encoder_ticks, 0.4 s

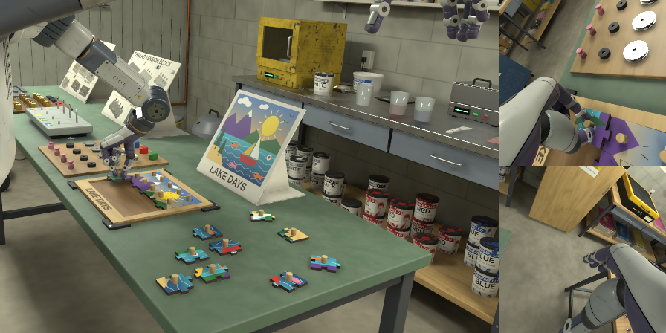R joints 110 17 -82 83 -106 91 -116, 607 -13 468, 0 0 -100, 100 0 0, 96, tips 15 -12 123, 21 106 124, 4 106 125, -13 107 122, -28 104 102. L joints 68 85 -108 72 -101 81 -32, 261 713 36, 0 0 -100, 91 -42 0, 1, tips 15 -34 124, 16 -56 126, 7 -44 66, -10 -42 58, -21 -41 53. Torso joints 791. Camera 247 -568 478, 27 91 -31, 96 -26 7
3303,2247,1120,2993,840,3086,731,96,15,-12,123,21,106,124,4,106,125,-13,107,122,-28,104,102,2824,3015,814,2865,895,2973,1687,1,15,-34,124,16,-56,126,7,-44,66,-10,-42,58,-21,-41,53,791

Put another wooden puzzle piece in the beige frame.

3303,2247,1120,2994,840,3086,732,96,15,-12,123,21,106,124,4,106,125,-13,107,122,-28,104,102,2814,3000,806,2869,874,2974,1708,0,16,-39,122,17,-51,124,7,-44,66,-10,-42,58,-21,-41,53,791
